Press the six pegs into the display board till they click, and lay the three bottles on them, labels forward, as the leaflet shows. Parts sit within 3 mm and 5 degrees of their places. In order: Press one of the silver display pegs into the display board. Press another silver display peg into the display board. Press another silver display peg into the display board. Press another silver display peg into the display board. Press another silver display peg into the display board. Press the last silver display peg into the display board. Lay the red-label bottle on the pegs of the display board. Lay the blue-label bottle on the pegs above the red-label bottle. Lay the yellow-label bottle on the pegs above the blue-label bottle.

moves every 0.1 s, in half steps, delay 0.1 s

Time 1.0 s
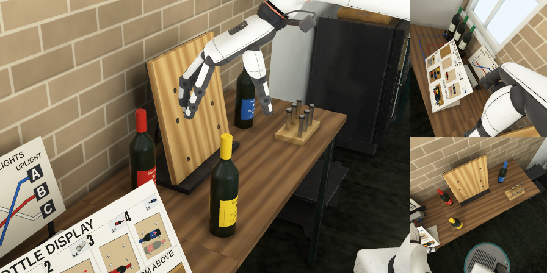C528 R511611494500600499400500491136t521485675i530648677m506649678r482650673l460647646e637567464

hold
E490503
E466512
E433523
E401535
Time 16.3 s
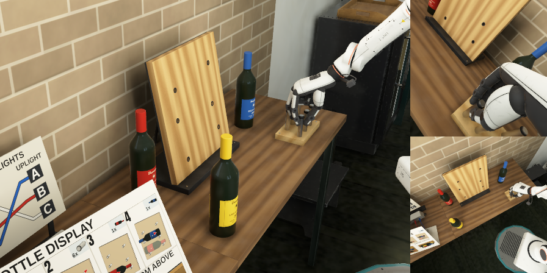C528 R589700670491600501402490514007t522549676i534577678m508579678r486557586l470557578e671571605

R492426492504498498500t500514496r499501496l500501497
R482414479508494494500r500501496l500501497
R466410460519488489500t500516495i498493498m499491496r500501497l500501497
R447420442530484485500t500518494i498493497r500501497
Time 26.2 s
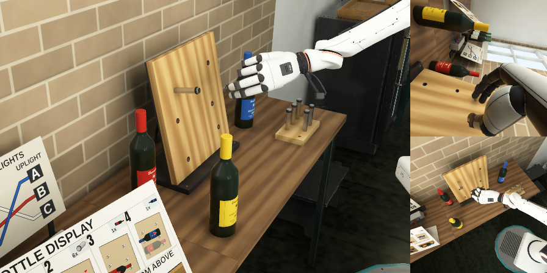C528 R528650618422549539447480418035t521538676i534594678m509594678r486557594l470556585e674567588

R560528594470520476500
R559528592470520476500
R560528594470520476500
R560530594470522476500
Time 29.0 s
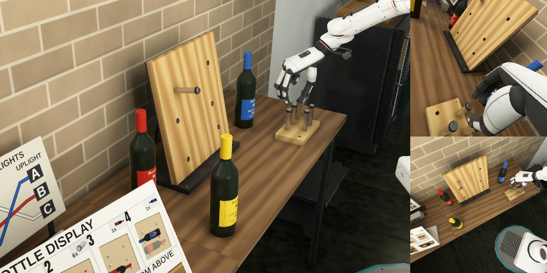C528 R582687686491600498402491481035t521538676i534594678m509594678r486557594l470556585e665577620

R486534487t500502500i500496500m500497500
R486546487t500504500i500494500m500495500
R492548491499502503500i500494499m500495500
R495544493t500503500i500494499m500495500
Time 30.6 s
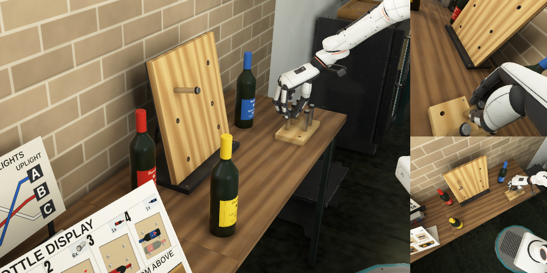C528 R579701683490599498402490482008t522549676i534576677m509580678r486557591l470556582e661581624

Rt500513496r500500496l501501496
R502494499r500500496l501501496
R502474499r500501496
R501448497r500501496l500501497
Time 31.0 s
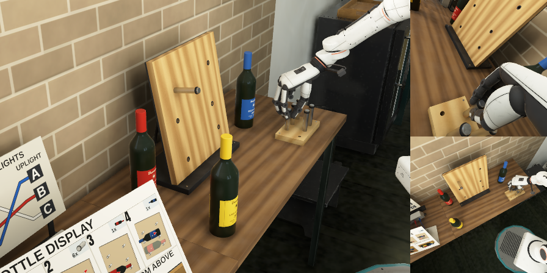C528 R579699683490599498402490482007t522550676i534576677m508580678r486557586l470557578e662581624

R495420493505496502500t500513496m500491496r500501496l500501497
R486404487510492509500t500512496m500492496r499501496l500501497
R471408473520484517500t500514496i498495498m500491496r499501497l500501497
R462422462528476525500t500516495i498494498m500490496r499501497
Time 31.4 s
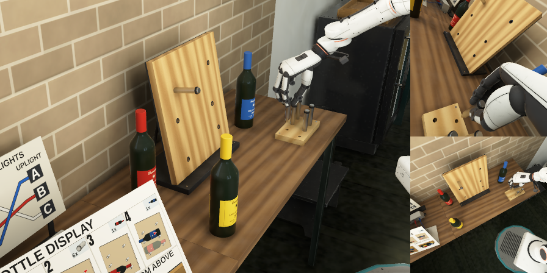C528 R575681681483598506405485474007t522549676i533575677m509580678r486558582l469558574e667575614

R455432452533472527500t500518494i498493497m499489495r500502498l500501498
R455436450534472529500
R456442447535474531500r500502499
R456446447537474530500
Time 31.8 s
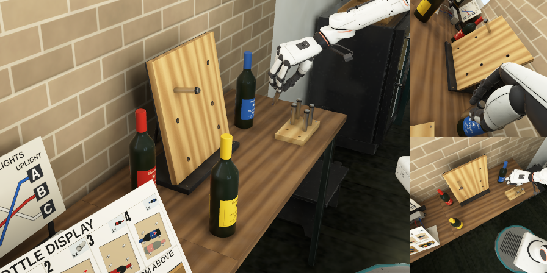C528 R564666672459588526417476450006t522550676i533575677m508579678r486560580l469559572e672570603

R457452446536474528500
R459452446537474530500
R461454445537476530500
R460452443537476530500
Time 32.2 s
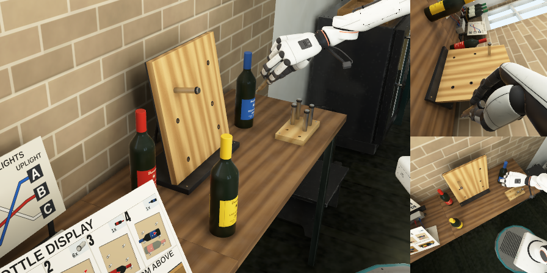C528 R554654661437567539433477429006t522550676i533575677m508579678r486561579l469559572e676568595

R458454442537474530500
R455456445539476529500
R450458445539478531500
R446464451536480528500
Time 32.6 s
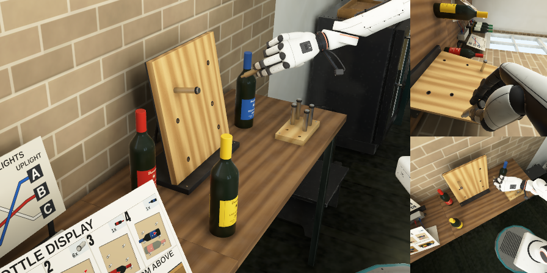C528 R542643648418538542451488414006t522550676i533575677m508579678r486561579l469559572e677567592

R440476467529482522500
R435486486520488515500
R446496501510492509500
R459500507504496505500
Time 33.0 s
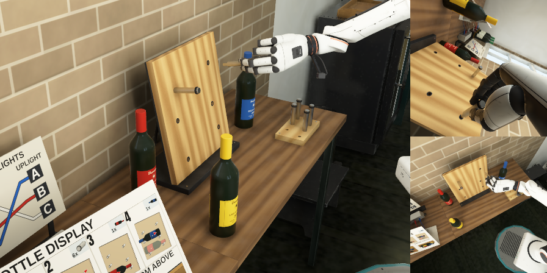C528 R530639644411522540459498409006t522550676i533575677m508579678r486561579l469559572e669569596

R477502508
R491502504t499518494i499494498
hold
hold
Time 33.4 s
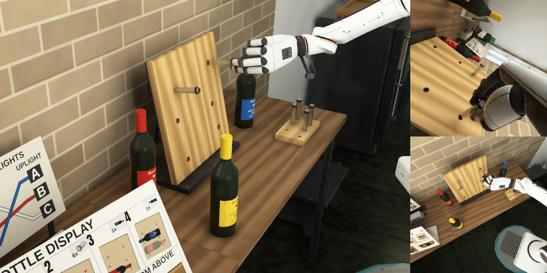C528 R525639645410521539460498408006t522550676i533575677m508579678r486561579l469559572e666570598

hold
hold
R501498502
hold
R503498501
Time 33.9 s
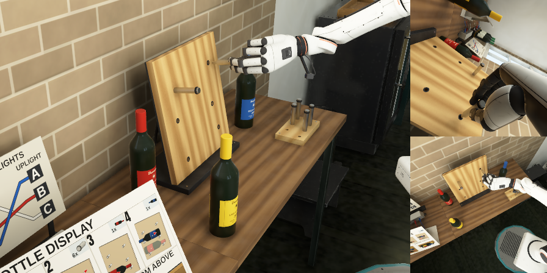C528 R525639646410521539460498408006t522550676i534575677m508579678r486561579l469559572e666570598

hold
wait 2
R502500499501500502500
R501506502502498504500
R500510504502498506500
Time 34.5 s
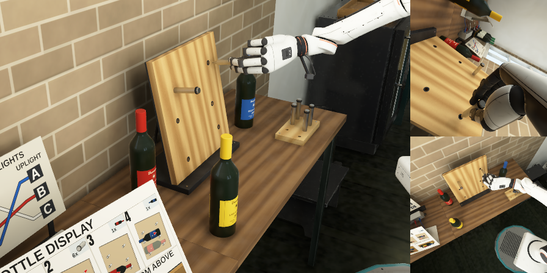C528 R525640646409519538461498408006t522550676i534575677m508579678r486561579l469559572e666570598

R495508504502498506500
R493502503502500504500
R492496501t498518494i499495498
R493496499
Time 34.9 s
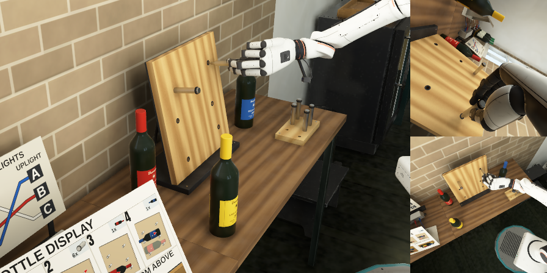C528 R523641647409516538461498408006t521550676i534575677m508579678r486561579l469559572e664571600

R491496499
R491496499
R491496499
R491498499
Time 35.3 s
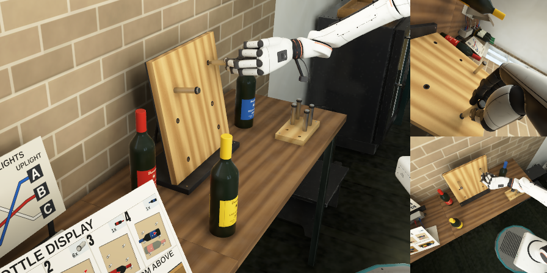C528 R521640647409517538461498408006t521550676i534574677m508580678r486561579l469559572e662572601

R492500501
R494500502
Ri498496499m500488494
hold
hold
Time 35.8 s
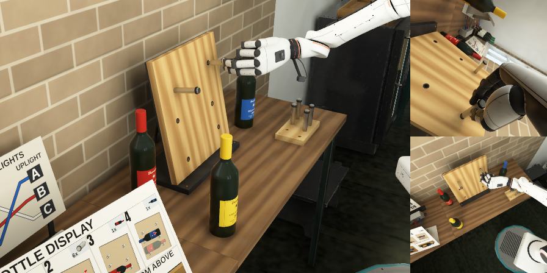C528 R520640647409517538461498408006t521551676i533575677m508580678r486561579l469559572e661572601

R496500506t499520493i499494497m500486493
R491502510t499522492i498493497m500485492
R489504511t499523492
R489504509
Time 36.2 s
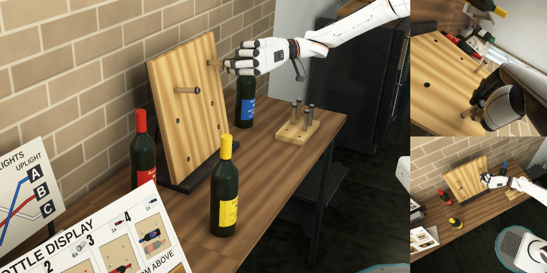C528 R518641648409516538461498408006t521551676i533575677m510581678r486561579l469559572e660573602

R488502507
R484502509
R483504512
R483504512
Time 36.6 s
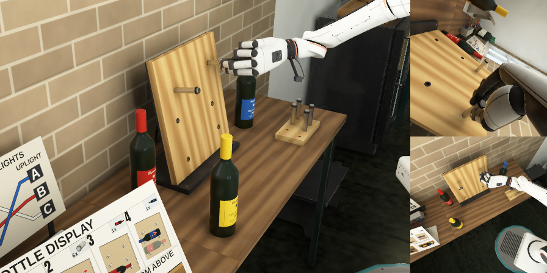C528 R517641649409516538461498408005t520551676i533574677m510581678r486561579l469559572e658574603

Rt504523492i498491497m498486494
hold
hold
R493502505t502512496i499496498m500493497
R497500503t500499500i500501500m501500500
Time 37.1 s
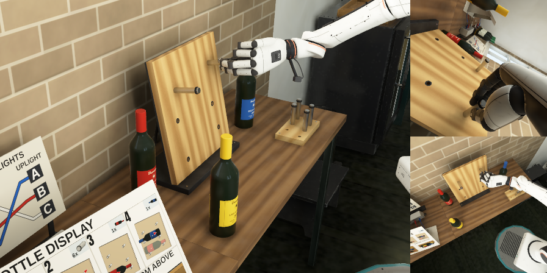C528 R517641649409516538461498408005t520551675i533574677m508581678r486561579l469559572e658574603

R498500501t500499500m501501500
R502500499t500498500i500502500m501501500
R502498499t500498500i500503500m500502500
R507496497t500498500i500503500
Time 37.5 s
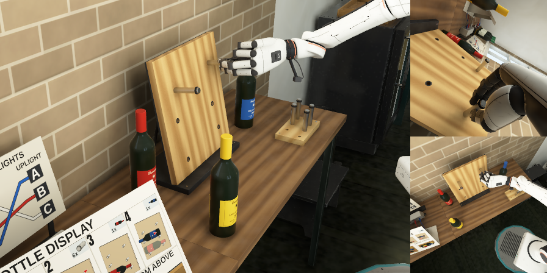C528 R517641649409516538461498408011t520548676i533576677m509583678r486561579l469559572e659573603

R525492487t500491500i501516501m500510499r500500504l501498504
R548488475t501489501i500518501m500511500r500498505l500498505
R571484467497502499500t501492501i500514501m500509500r500497510l501497509
R583484471493504494500t501498501i500505500m500503500
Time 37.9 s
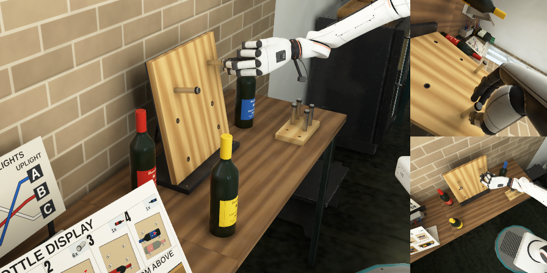C528 R526640645409517539460497408034t521538676i533594678m509594678r486558585l469557577e667570598

R583494491482508488500r500500505l500500504
R575510518472514481500r500500503l500500502
R572524541464520476500r500500503l501500503
R574530555458526472500l501500502
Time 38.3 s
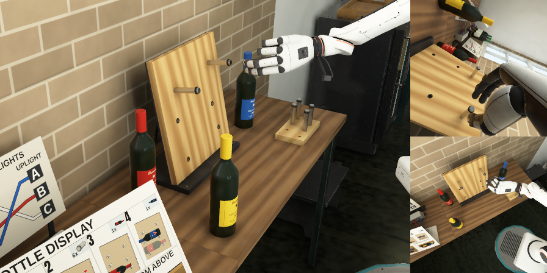C528 R544642647416535542451486414034t521539677i534594678m509594678r486558592l469556583e678567591

R574536560454528470500r500499502l501500502
R572538561454528470500
R570542561457530471500
R570542561457532471500
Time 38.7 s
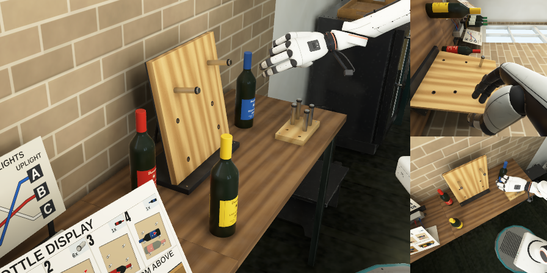C528 R559651659433562541433473431034t521539677i534594678m509594678r486557594l470556584e681567590

R568542558460532472500
R569544555460532472500
R572546556460532472500
R574550555459534470500
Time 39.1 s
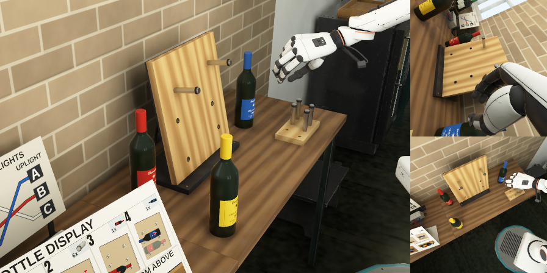C528 R577663672459587528413471461034t521539677i534594678m509594678r486557594l470556585e680567594

R577554552461536469500
R575558548461534471500
R570562542467530473500
R558566534473526477500
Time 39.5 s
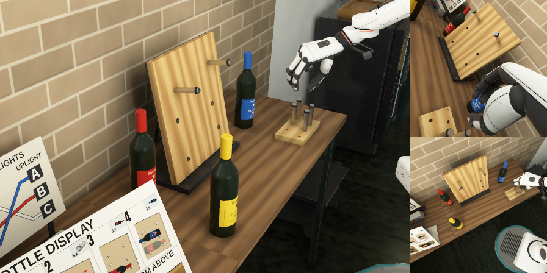C528 R594677681483598507402483490034t521539677i534594678m509594678r486557594l470556585e677569604

R537556519485518485500
R518542506494508492500
R506524499
R502512499
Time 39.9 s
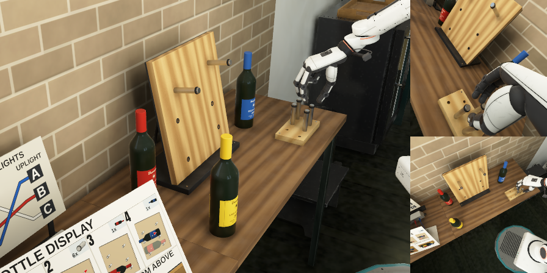C528 R600686683490599500401490499034t521539677i534594678m509594678r486557594l470556585e675571610

hold
hold
hold
hold
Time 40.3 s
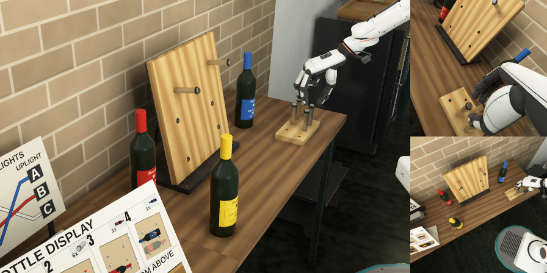C528 R599687683490600500400490499034t521539677i534594678m509594678r486557594l470556585e675571610

hold
R499500498
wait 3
R491516493
R481534491499500498500t500504500i500498500m500497500
R481546491t500506500i500496500m500495500
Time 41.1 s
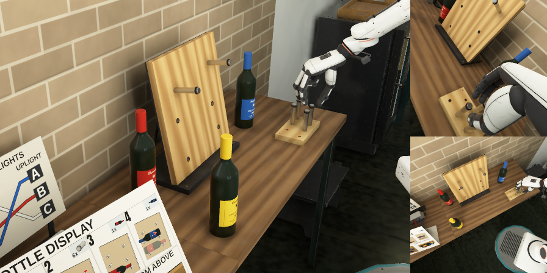C528 R597691682491600500400491499033t521540677i534594678m509594678r486557594l470556585e673572611

R488546497
R494544496t500505500i500496500m500495500
R499536498t500505500i500496500m500495500
R501518497t500505500i500496500m500495500
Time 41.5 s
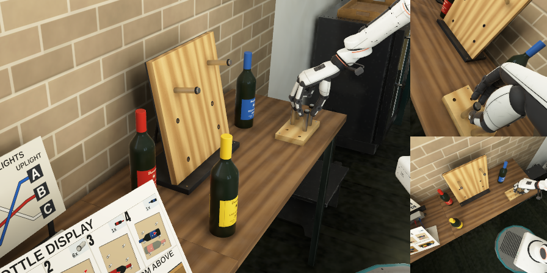C528 R595700682491600499400491499022t521546677i534589678m509588678r486557594l470556585e670575616

R502504499t500505500i500496500m500495500
Rt500505500i500496500m500495500
Rt500502500i500496500m500495500
Rt500500499i500495500m500500499
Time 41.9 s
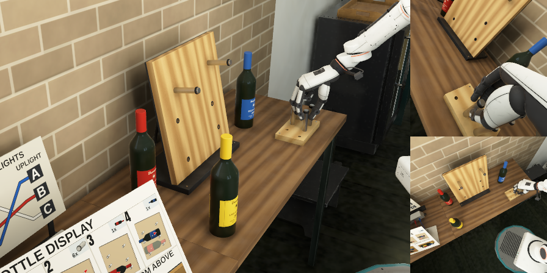C528 R596701682491600500400491499012t522550677i534584678m509583678r486557594l470556585e670575617

Ri500495500m500501499
Ri500495500
Ri500495500
Rt500503499i499499499m500499499
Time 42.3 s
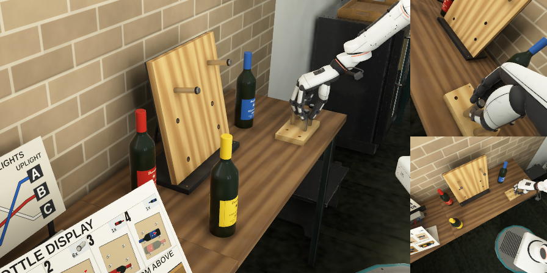C528 R596701682491600500400491499011t522549677i534579678m509584678r486557594l470556585e670575617

Rt501509498i499498499m499496499r500501497l500500497
Rt501510497r500500496l501500496
Rt501511497i499496498m500495498r500500496
R501494497t501512496i499494497m500494497r500500496l501501496
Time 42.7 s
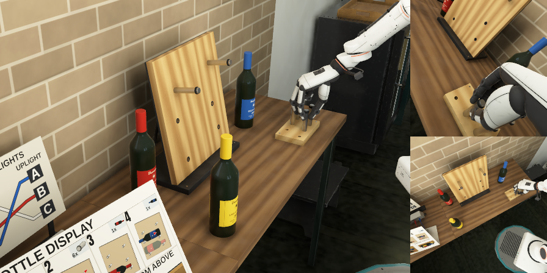C528 R596701682491600500400491499008t522552676i534579678m509583678r486557590l470556581e670575617

R501474497r500500496
R498448496r500500496l501501497
R490428491503498503500t500512497m500493498r500501496l500501497
R478424479508492508500r500501496l500501497
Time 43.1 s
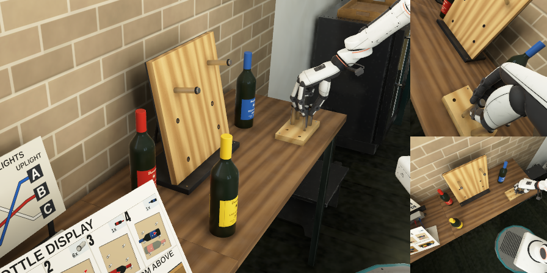C528 R595694682490600500400490499007t522552676i534578677m509583677r486557586l470557578e672572611

R457436455516484513500t500511497i499495499r499501496l500501497
R437452434523478518500t501513496i498494499m499492497r499501497l500501497
R427468420527476521500t501515495i498493498m499491496r499501497
R423474416527474523500t501517494m499491495r500502498l500501498
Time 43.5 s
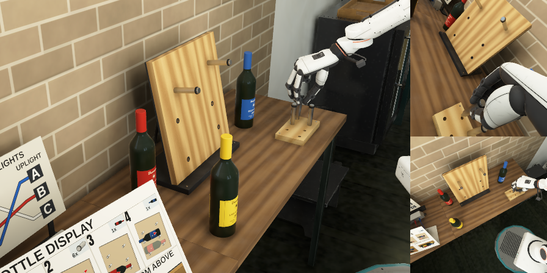C528 R584681671479597512403481484007t522552676i534578678m509583678r486558582l469558574e676568599

R424478413530472524500i498493497
R427482411530472524500t501518494i498492497m500490496r500502499
R430484413527474523500r499502499
R432486414527476521500
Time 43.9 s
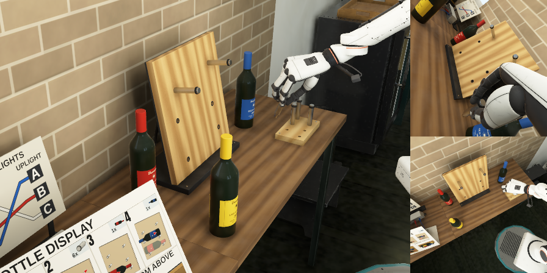C528 R564676651458586529414472457006t522553676i533577677m509583678r486560580l469559572e677567592

R433488415527476523500
R434490413529476522500
R436490412528476520500
R435490410528476520500
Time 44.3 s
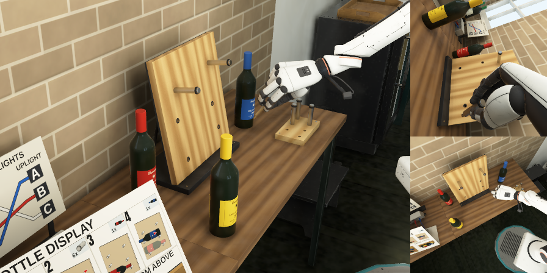C528 R550672635443573537425472440006t522553676i533577677m509583678r485561579l469559572e676567590

R435490408531476522500
R434490407532476523500
R430490404532476523500
R428494403534478524500
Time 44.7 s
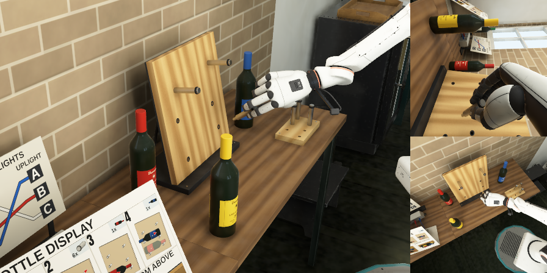C528 R535669615426554541441478422006t522553676i533577677m509583678r485561579l469559572e669568589

R423494402536478524500
R421496408536480524500
R417500429530484520500
R418504455522486517500
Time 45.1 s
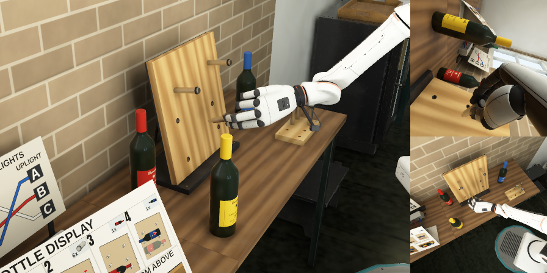C528 R517667595414530541455493411006t522553676i533577677m509583678r485561579l469559572e655572587

R433504481513490510500t500518494m499489495
R456506499
R476502506501498502500
R490502507501498502500
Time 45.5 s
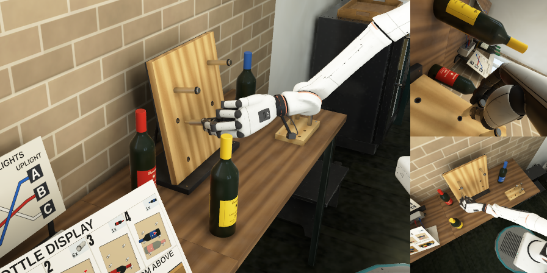C528 R503667592411522539459498409006t522553676i533577677m508582678r485561579l469559572e646577588

Rt499515495i499494498m500491496
Rt499511497i499495499m500492497
hold
Rm500492496
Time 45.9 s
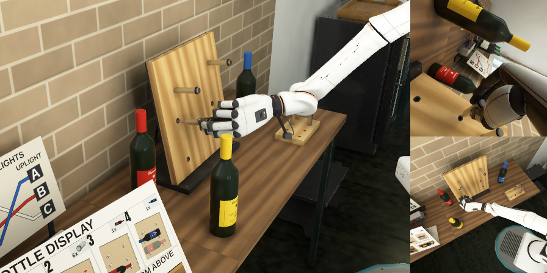C528 R502667592410521539460498408006t521552676i533577678m508582678r485561579l469559572e645577588

Rt500513496i499496498
hold
R503498501
R503498503
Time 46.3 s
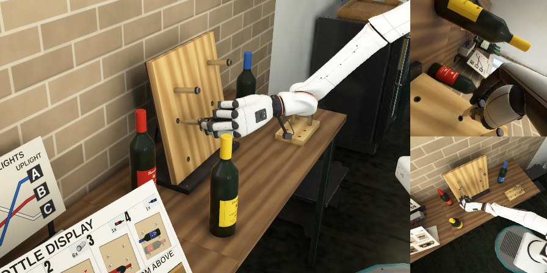C528 R502667592410521539460498408006t521552676i533577677m508582677r485561579l469559572e645577588

hold
hold
hold
R503500501
R502502506501502502500
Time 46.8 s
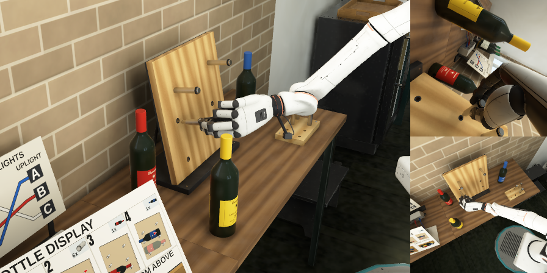C528 R502668593410521539460498408006t521552676i533577677m508582677r485561579l469559572e645577588

R501504508502504504500
R504504509503502503500
R501502506503502503500
R495498504
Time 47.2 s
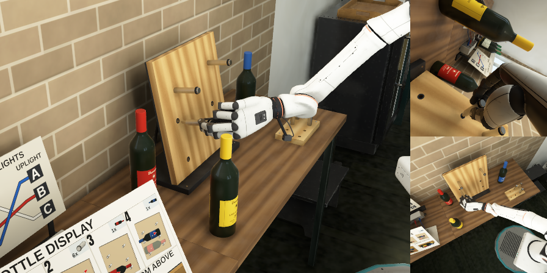C528 R502669594411518541458499409006t521552676i533577677m508582677r485561579l469559572e643578588

R492498501
R492496501t500515495i499495499m500491496
R492496501t500517494i499494498m500490495
R489496500t500519494m500489495
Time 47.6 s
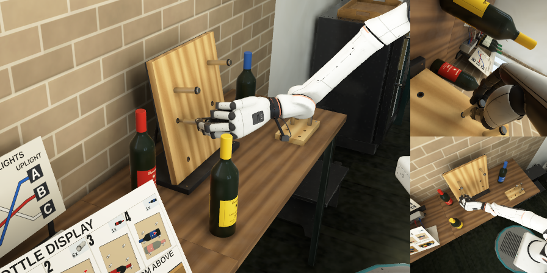C528 R500669595411518541458499409006t521552676i534577678m508582677r485561579l469559572e642579588

R490498502
R493498503
R493498505i498494498
hold
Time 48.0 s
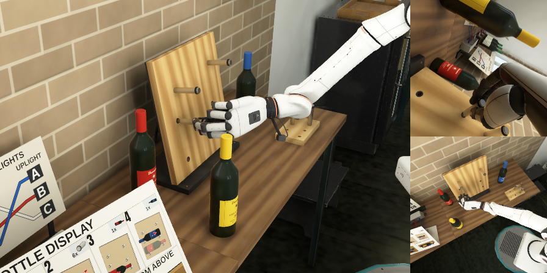C528 R498669595411518541458499409006t521553676i534576678m509582677r485561579l469559572e641580589

hold
hold
R496500506t501522492i498491497m499486494
R491502508t501523491i498491496m499486493
R489502511t501524491
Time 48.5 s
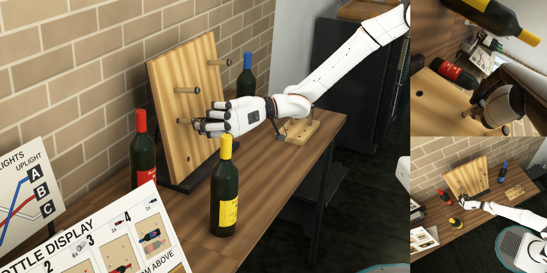C528 R497669596411518541458499409005t521553676i534576678m508582677r485561579l469559572e640580589

R489502511
R489500509
R485500511
R484502513
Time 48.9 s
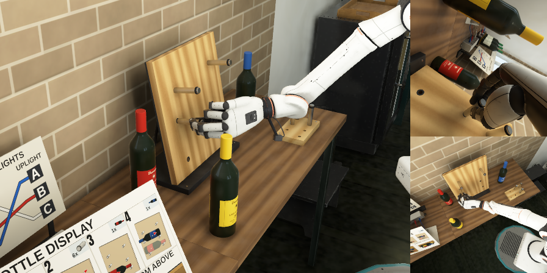C528 R495669596411518541458499409004t521554676i534576677m508583677r485561579l469559572e638581589

R484502513t503524491i497490496m500488495
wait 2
R489502509
hold
Rt502518494i498492497m500490497
R494500507t501506498i499497499m500497499
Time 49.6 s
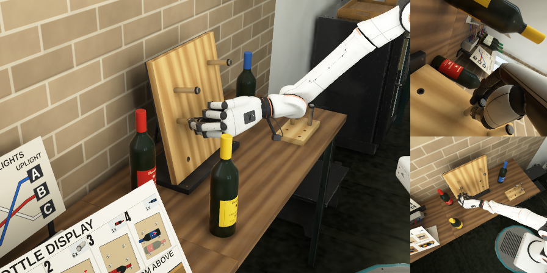C528 R495670597411518541458499409005t521554676i533576677m508583677r485561579l469559572e638581590

R498500505t500499500i500501500m500501500
R499500503t500499500i500501500
R503498501t500498500i500502500m500502500
Rt500498500i500503500m500502500
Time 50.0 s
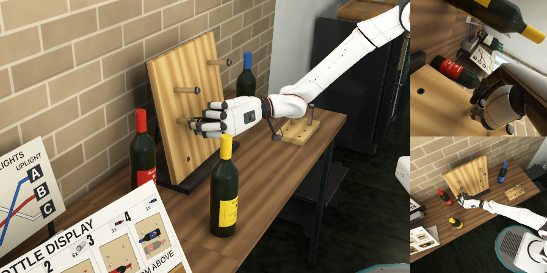C528 R495670597411518541458499409009t521551676i533578677m508585678r485561579l469559572e638581590

Rt500494500i500508500m500505500r500499502l500499502
Rt500488500i501518501m500512500
R504498500i500516500m500510500r500497508l501497507
Ri500508500m500505500r500498506l501499504
